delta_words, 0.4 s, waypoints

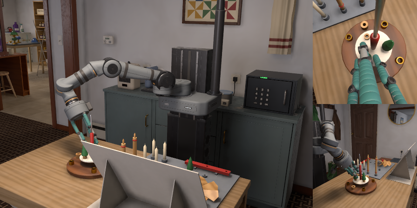R -281 575 1352, 49 79 -37, -23 -30 -93, 41. Base. Camera 675, 0 27 96, 100 -2 0

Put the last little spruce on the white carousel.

R left 15 up 41 away 18 tipaway 0 B500500500
